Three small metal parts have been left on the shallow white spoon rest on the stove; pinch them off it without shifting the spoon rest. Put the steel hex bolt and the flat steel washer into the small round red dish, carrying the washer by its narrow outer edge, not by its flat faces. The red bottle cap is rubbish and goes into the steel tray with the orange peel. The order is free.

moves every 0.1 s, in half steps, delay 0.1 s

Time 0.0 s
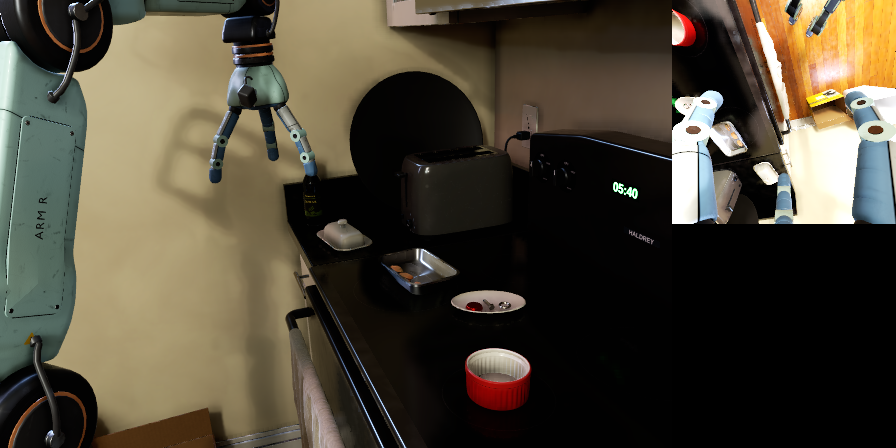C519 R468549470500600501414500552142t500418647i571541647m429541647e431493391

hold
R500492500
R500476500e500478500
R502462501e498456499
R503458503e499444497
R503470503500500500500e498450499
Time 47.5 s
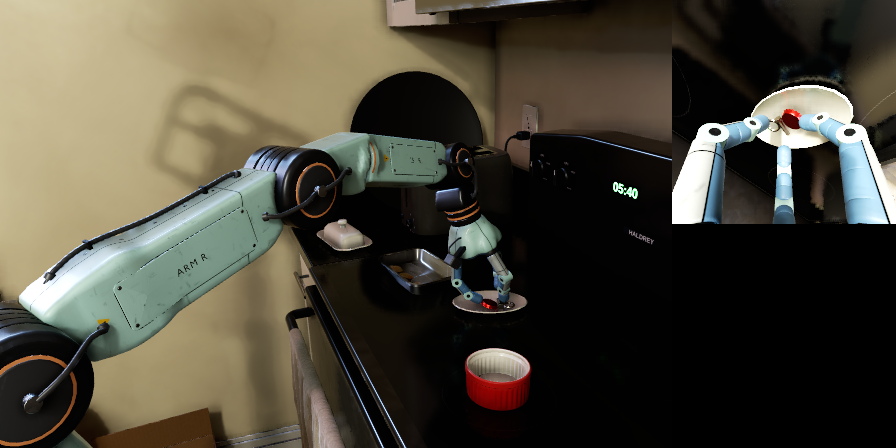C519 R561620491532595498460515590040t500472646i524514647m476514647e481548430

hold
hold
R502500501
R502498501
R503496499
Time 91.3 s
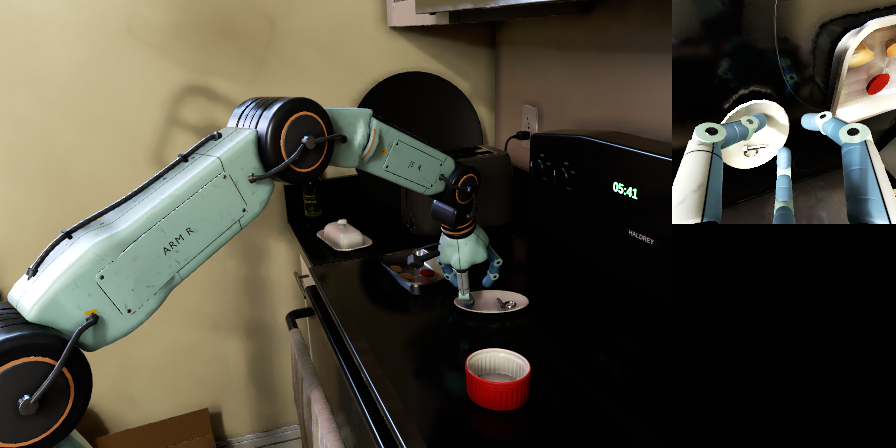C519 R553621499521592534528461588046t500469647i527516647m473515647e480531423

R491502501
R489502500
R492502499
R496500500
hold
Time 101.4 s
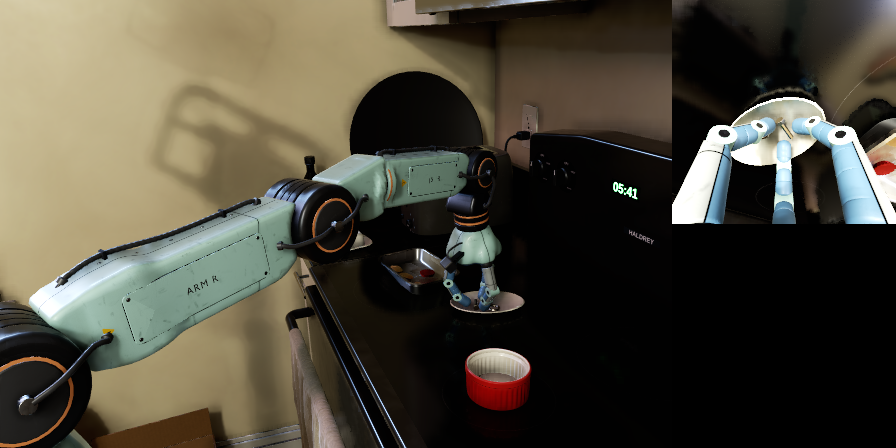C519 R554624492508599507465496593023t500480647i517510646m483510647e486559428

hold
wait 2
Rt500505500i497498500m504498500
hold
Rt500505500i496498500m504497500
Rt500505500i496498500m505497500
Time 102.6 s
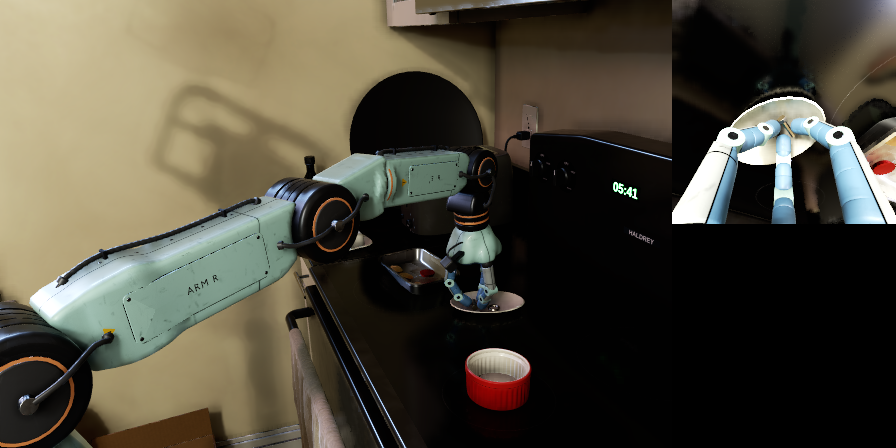C519 R554624492508599507465496593012t500486647i516509647m490505648e486559428

Rt500504498i495498498m505498497
Rt500507497i491495496m507497495
hold
hold
hold
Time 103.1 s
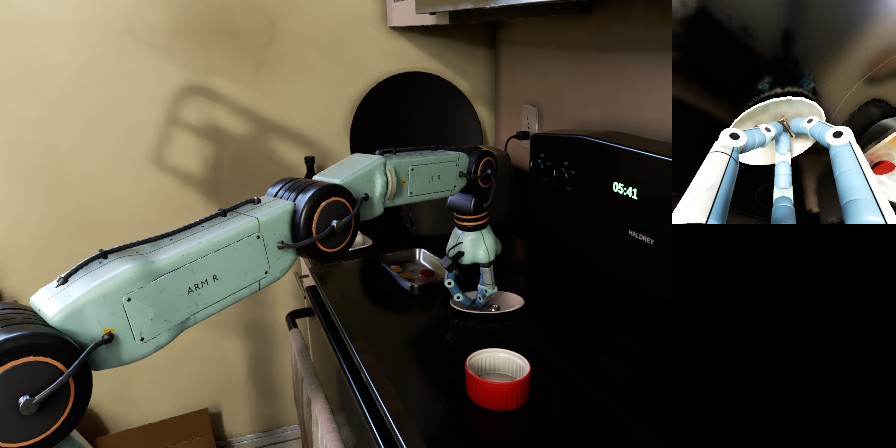C519 R554624492508599507465496593007t500490645i515508647m493502646e486559428

R500492500
R500482500
R500464496
R499450487
R497444463
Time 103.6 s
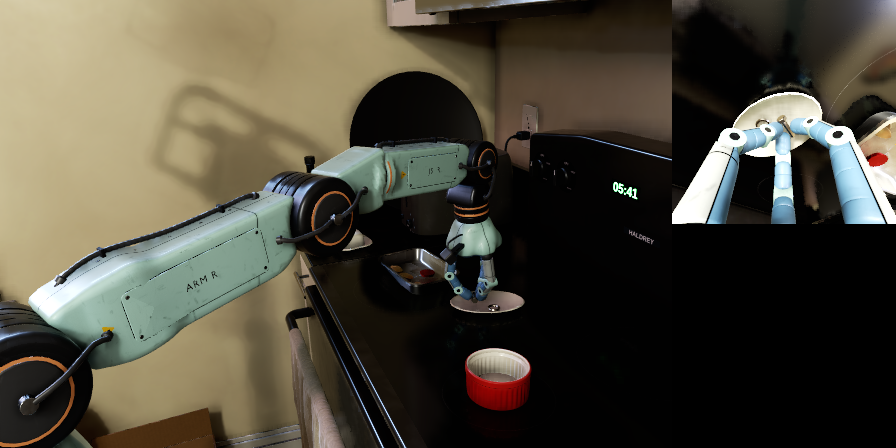C519 R554617491508599507465496593007t500490645i515508647m493502646e485552427

R493452438
R490458413499496502500
R488480395497488503500
R489494382494482504500
R486498377493480506500
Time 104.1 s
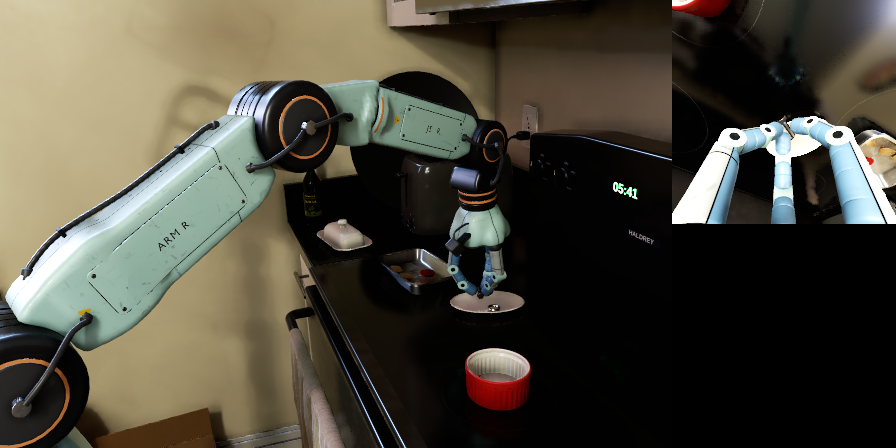C519 R552609471507600507459497591007t500490645i515508647m493502646e482526417

R486498377493482506500
R485498379492482505500
R487500386492482505500
R489502398493484506500
R492508418495488507500
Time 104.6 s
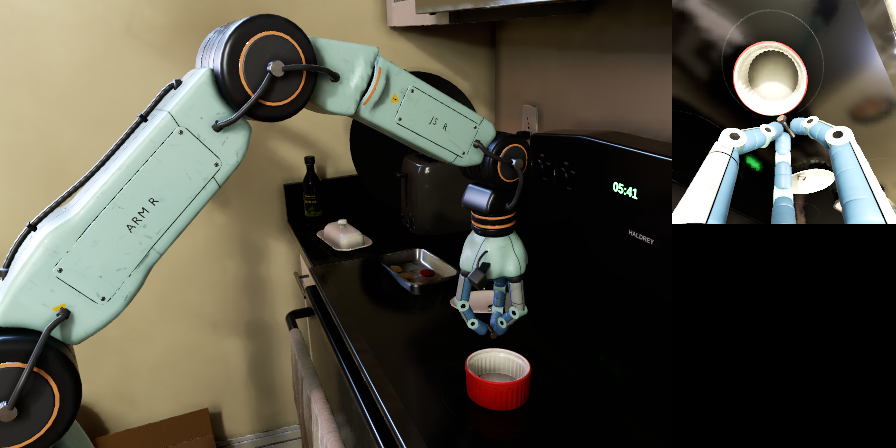C519 R549608436501600502443499582007t500490645i515508647m493502646e478508400

R494518447497492503500
R497520473
hold
R501502498
R500500500
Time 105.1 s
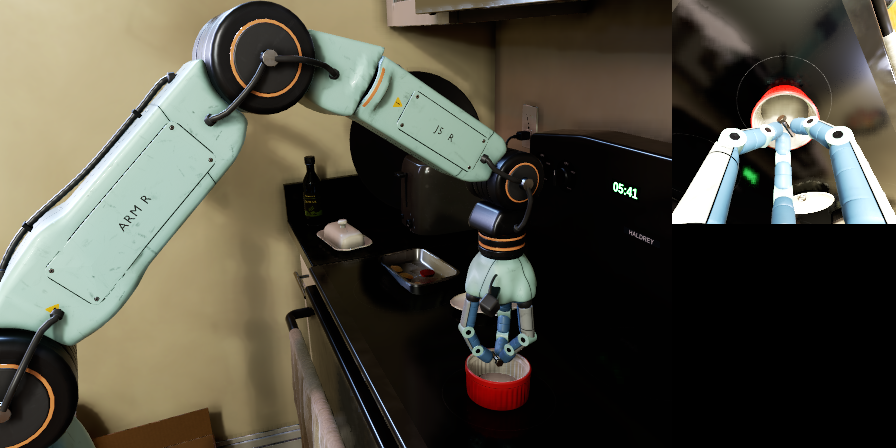C519 R548612428500600501440500580007t500490645i515508647m493502646e478507397

hold
R498506499
R496516499
R496522499497500501500
R497522501
R499518502
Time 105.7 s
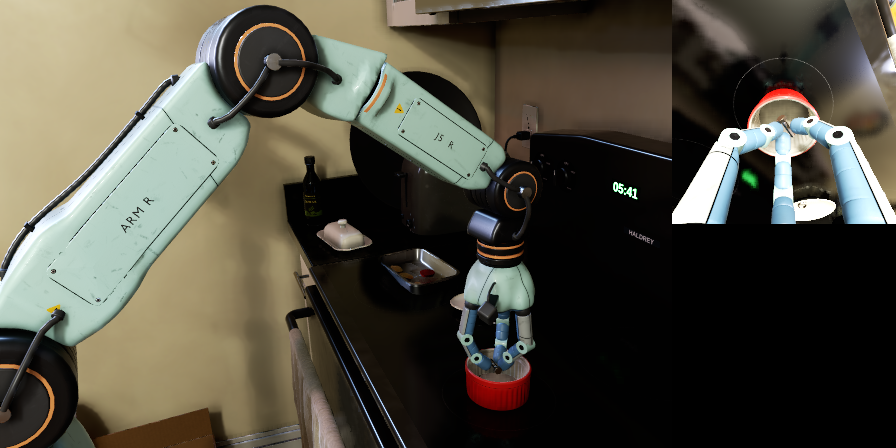C519 R547615427500600499440500580007t500490645i515508647m493502646e479508398

R500514500
R501508498
hold
R500500500
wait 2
Rt500502499i493497497m505499498
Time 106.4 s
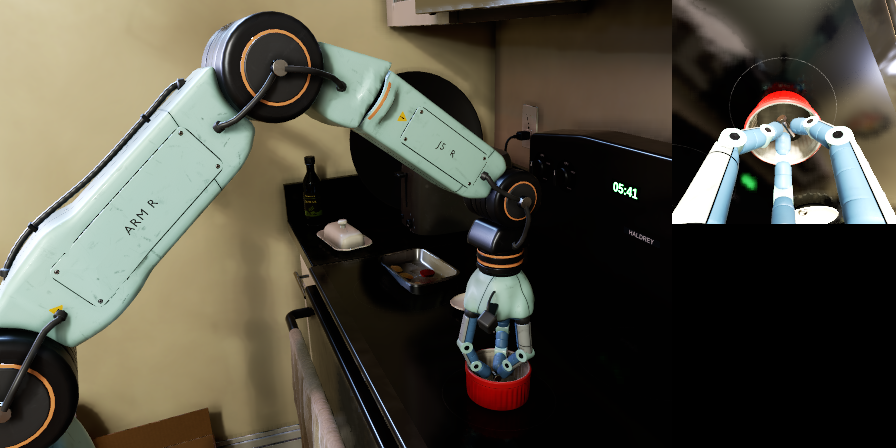C519 R547618428500600499440500580007t500490645i515508647m493502646e480509398

Rt500498500i496498498m500502499
Rt500493501i499500500m493505501
Rt500492501i501501500m491507501
Rt500493501m491507501
hold
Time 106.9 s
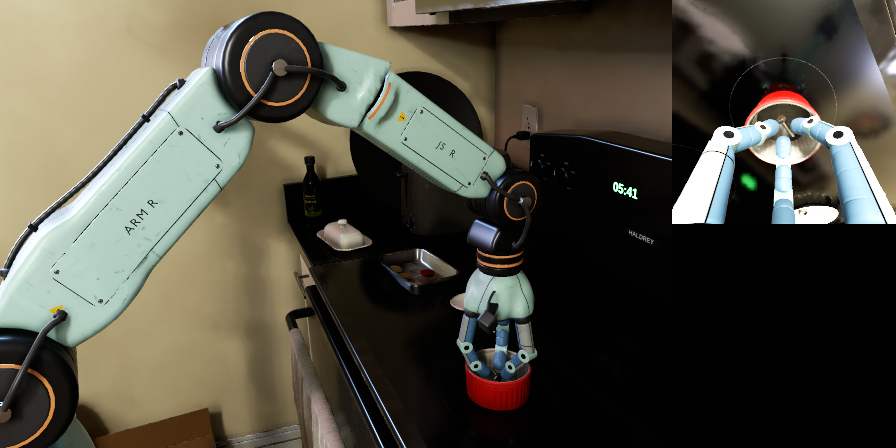C519 R547617428500600499440500580019t500482646i516509647m486508646e480509398

Rt500499500m498501500
hold
hold
hold
hold
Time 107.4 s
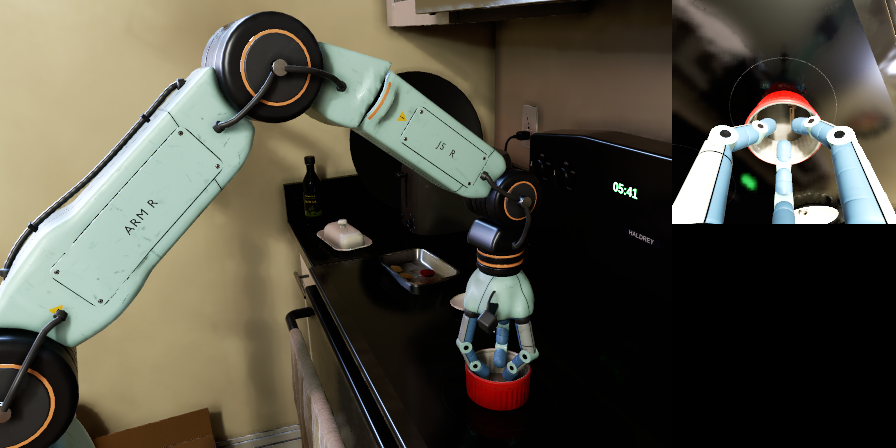C519 R547617428500600499440500580022t500481646i516509647m484509646e480509398

R500484500503502499500
R500468500
R498452499
R500448500
R500464500
hold
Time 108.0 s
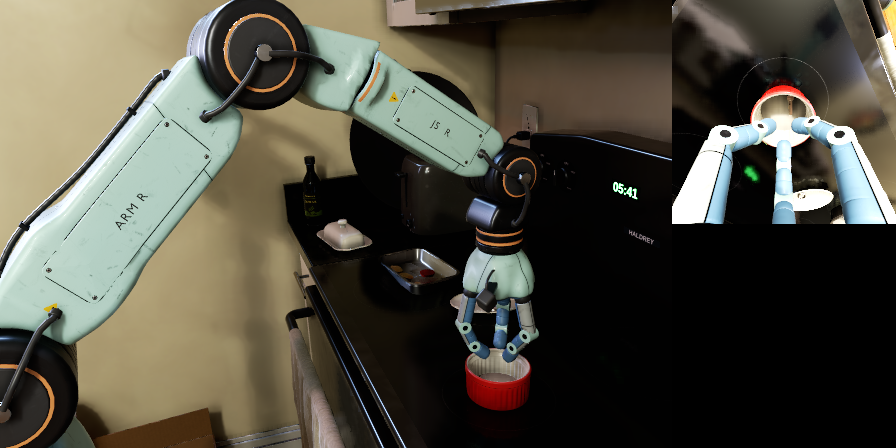C519 R547607428500600501441500581022t500481646i516509647m484509646e476504396

hold
hold
Rt500497501i502502501m498502501
Rt500482505i515509505m485509505
Rt500460505i535521505m465520505
Rt500449501i546527500m454526501
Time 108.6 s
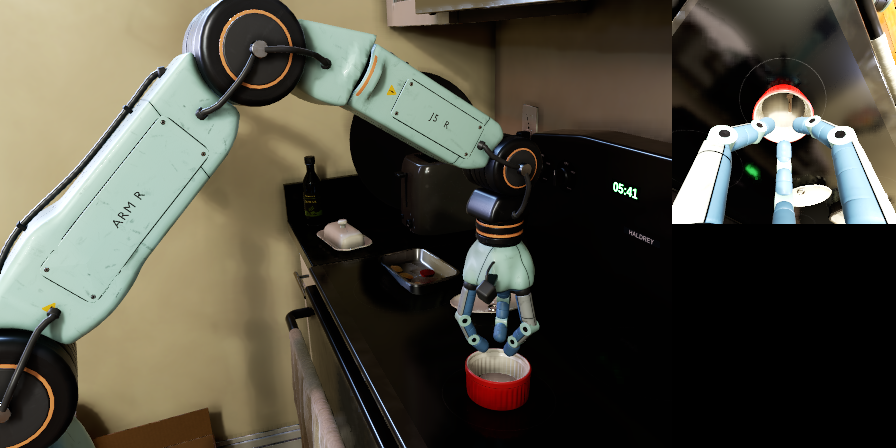C519 R547607428500600500441500581030t500476648i520511648m480512648e476505396

Rt500456495i541524495m459524495
Rt500474495i525514494
Rt500487496
hold
hold
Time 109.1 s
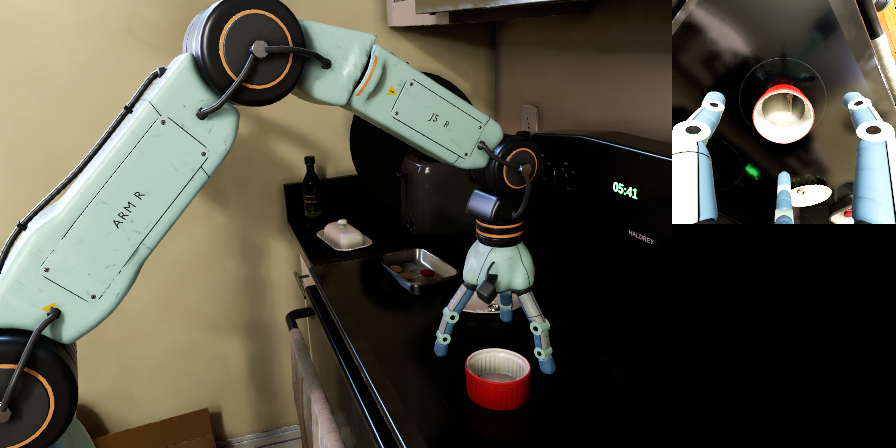C519 R547607428500600500441500581142t500419647i569540647m431540647e476505396

Rt500499500
R501498503t500509500i493496499m507495500
R503498514501498498500t500514500i490494500m511494500
R505498527t500512500i490494500m510494500
R506498541501496498500t500509500i490494500m510494500
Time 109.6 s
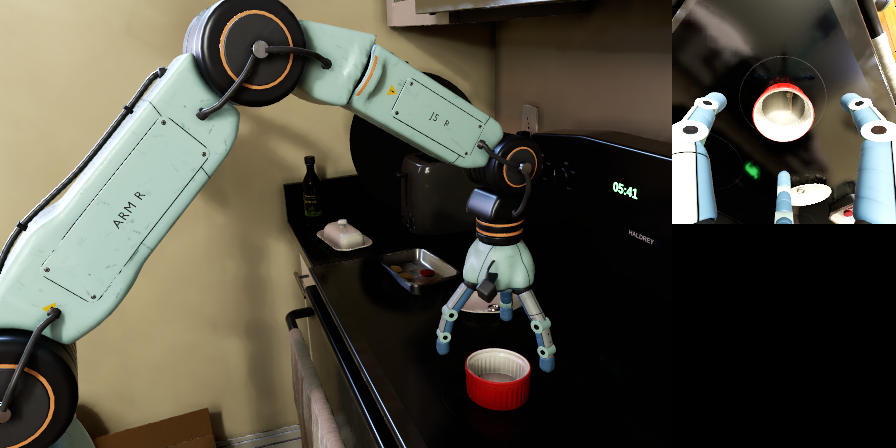C519 R547607429501600501441500580132t500425647i564537647m436537647e476505397

R508498552501496496500t500506500i490495500m510494500
R509498561501496496500t500505500i490495500m510494500
R511498568503494497500t500505500i490495500m510494500
R511500568504494495500t500507500i490494500m510494500
R510502564502494494500t500508500i491494500m510494500
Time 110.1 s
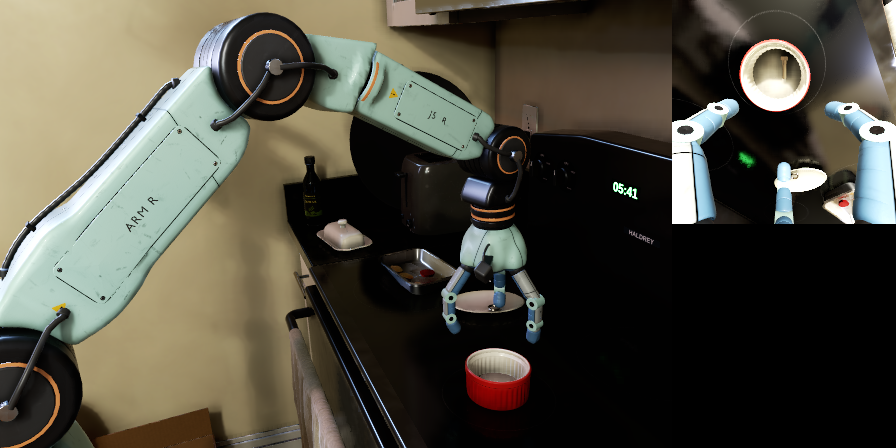C519 R550606445503600502437500578100t500437647i548528647m452528647e478511405

R510502559502494494500t500509500i490494498m510494497
R509502557502494494500t500509500i490494494m510494493
R510502553504496495500t500509500i490494490m510494490
R507502550503496497500t500508500i489494488m511494489
R508502546501494496500t500511494i490494491m510494492
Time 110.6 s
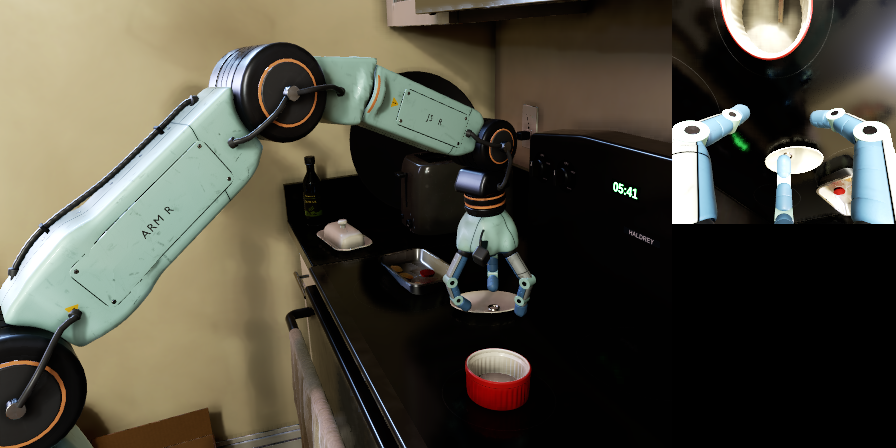C519 R553607461508600504433502575066t500451647i532519639m468518639e480518412

R507502543502494494500t500512490i491494495m509495496
R507504539502496494500t500512488i491495498m508495498
R507506537502496494500t500512491i489494500m511494500
R506508534501496496500t500509495i489494500m511494500
R506506530501496496500t500507498i491495500m509495500
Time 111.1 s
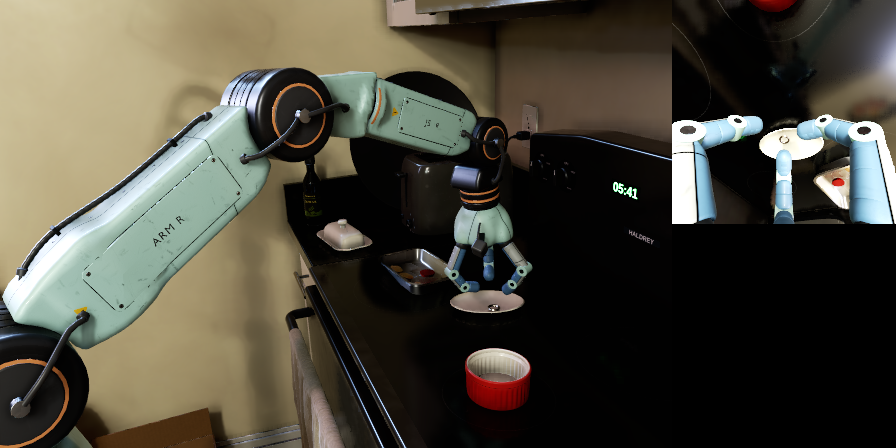C519 R554607471511599506430504572035t500468635i519511633m481511633e481523416

R507506528501496496500t500505499i495497499
R505506527501496496500t500505500i497498500
R504506525501496496500t500508500
R504508523t500506500i499499499m501499499
R505506521503498499500t500505498i494496496m506496496
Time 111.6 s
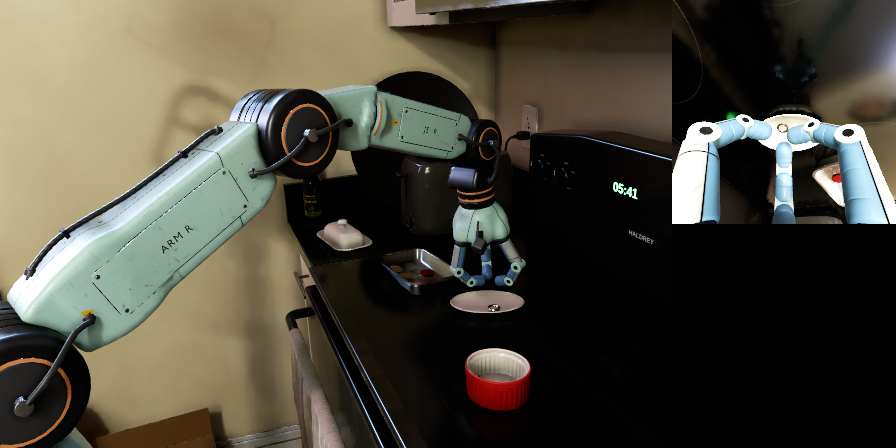C519 R556609479514599507428506569015t500478633i511506633m489506633e482529420

R506506519t500506500i499500500m501500500
R504506518i501501501
R504508517t500504501
R503508516t500502499i498499499m502499499
R503508514t500502500i501500500m499500500
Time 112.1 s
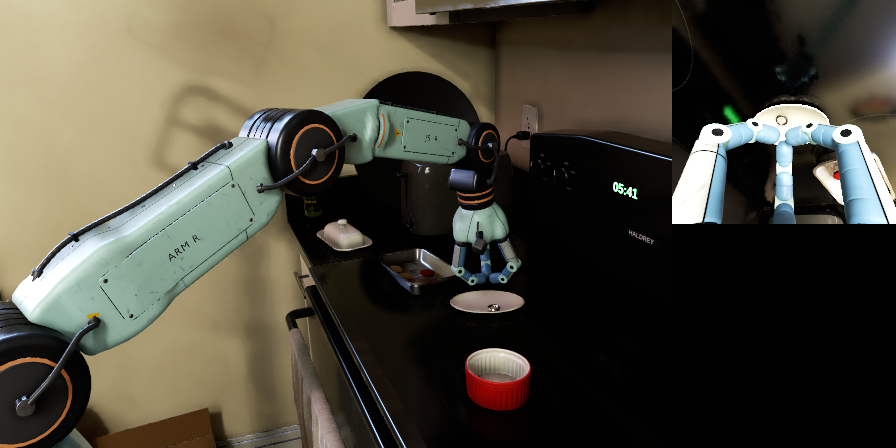C519 R557611484515599508427505568007t500486633i509506632m491506632e483536423

R502508511
R503508510
R503508510
R505508510
R503508510
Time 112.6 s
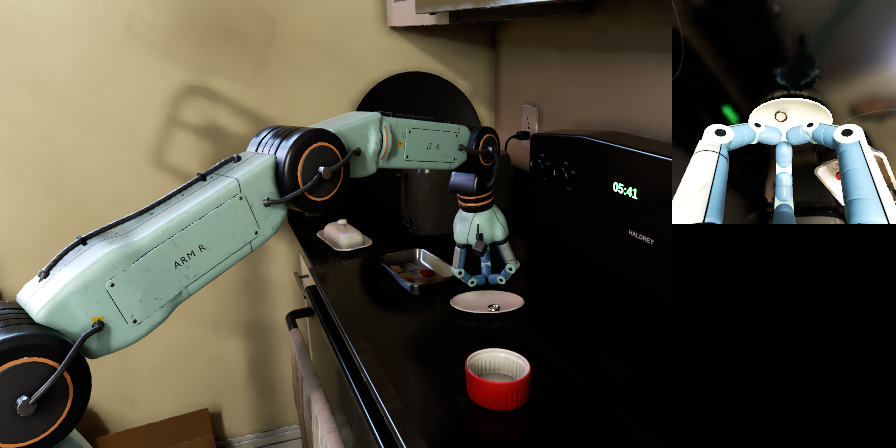C519 R558613487515599508427505568007t500488633i510506632m490506632e484542425

R502510507
R502508505
R502508505
R502508505
R500508504
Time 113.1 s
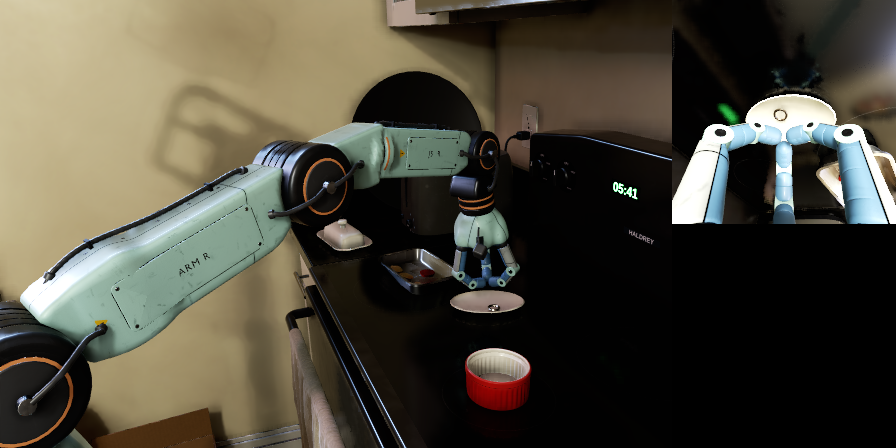C519 R558615489515599508427505568007t500488633i510506632m490506632e485546426

R500508504
R501510503
R501510503
R503506503
R501506503
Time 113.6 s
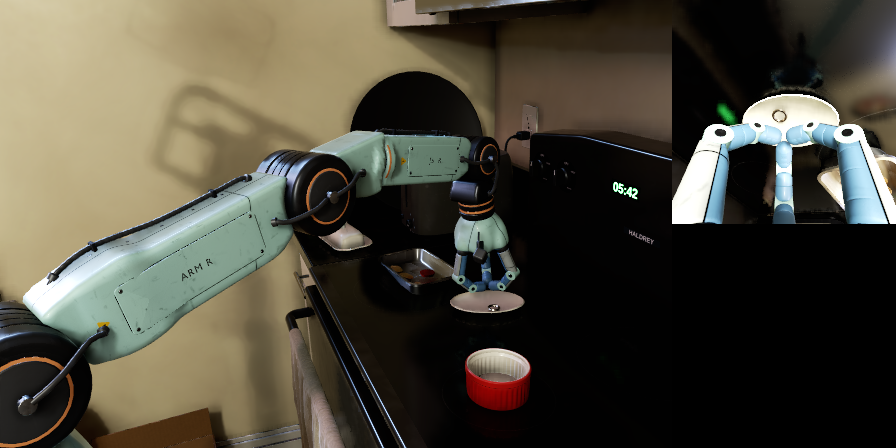C519 R559618490515599508427505568007t500488633i510506632m490506632e486550427

R502508501
R501508503
R501508503
R499506502
R500506500
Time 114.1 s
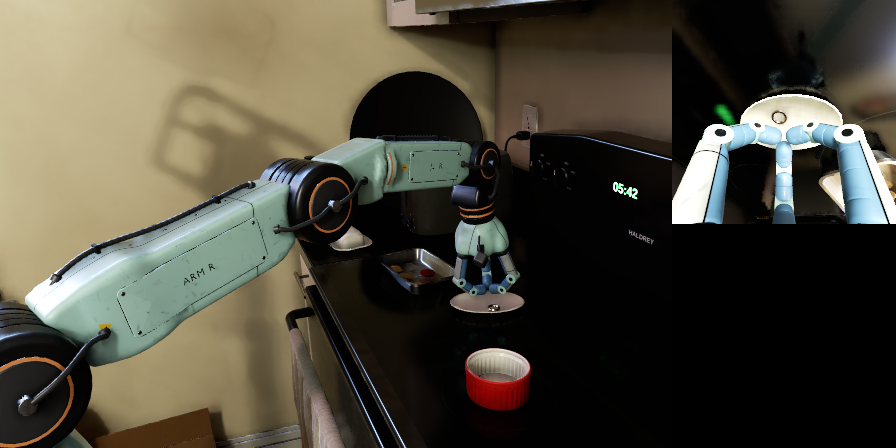C519 R559620491515599508427505568007t500488633i510506632m490506632e486552427

hold
hold
R501514503498500499500
R500526504497500501500
R500530504
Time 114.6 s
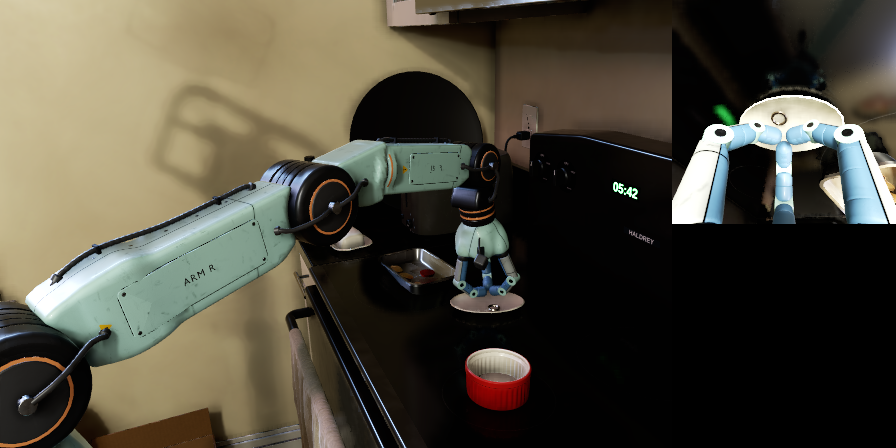C519 R559622491515599507427506568007t500488633i510506632m490506632e486557428

R502522501
R500516500
R500512500
R500506500
hold
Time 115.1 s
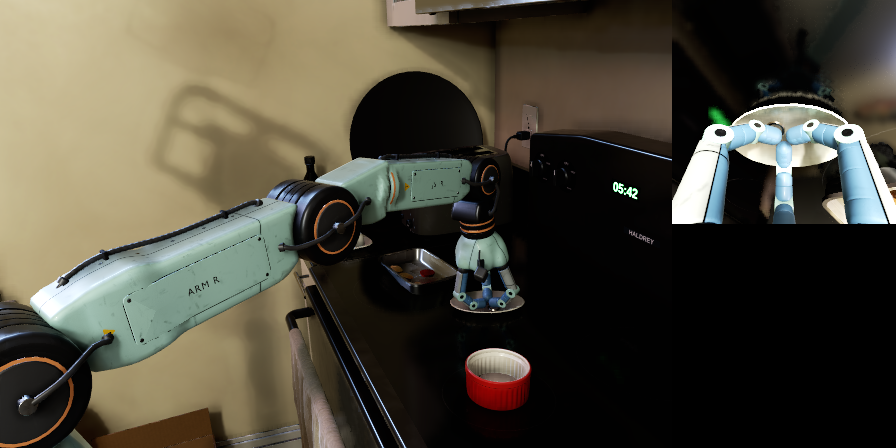C519 R559627491514599507427505568007t500488633i510506632m490506632e487560428

R500500500
hold
hold
hold
R500502500
hold
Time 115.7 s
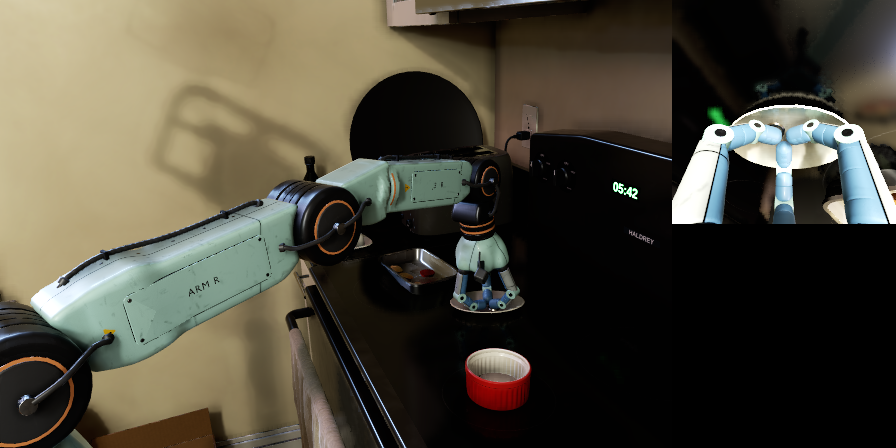C519 R559627491514599507427505568007t500488633i510506632m490506632e487560428

R500502500
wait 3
R500502500
hold
R502504501
hold
Ri500501501
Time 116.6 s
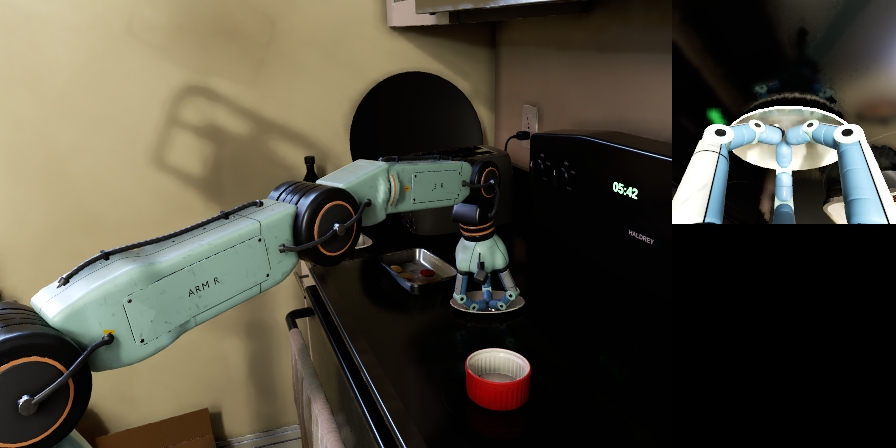C519 R559628491514599507427505568007t500488633i510505632m490506632e487560428

R500502500i500501502
hold
hold
Rt500505500i497498501m504498500
Ri496498501
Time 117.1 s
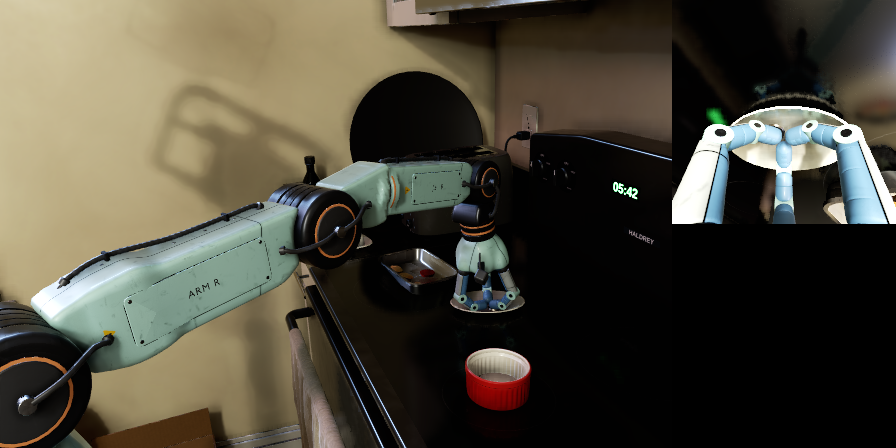C519 R559628491514599507427505568006t500489633i509505632m490506632e487561428

Rt500505500m504498500
Rt500502498i498499498m502498498
R500504500t500503496i496497495m505497495
hold
Ri496498497
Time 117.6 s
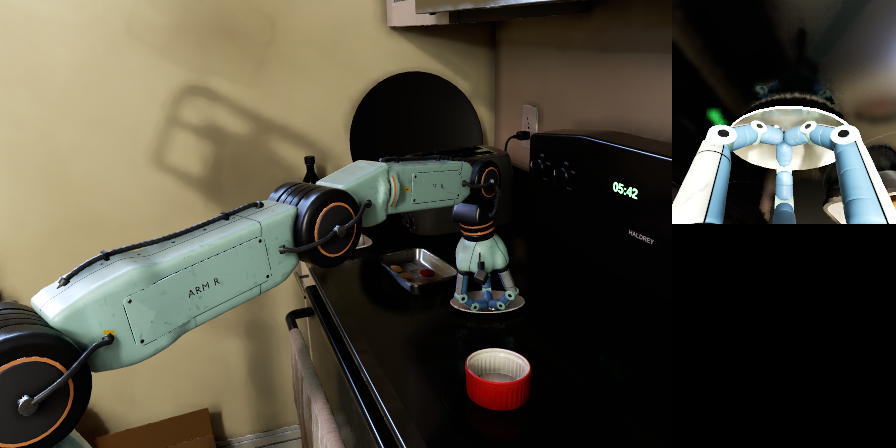C519 R559628491514599507427505568003t500490633i508504632m492505632e487560428

R500500500m504497497
hold
R502502501
hold
hold
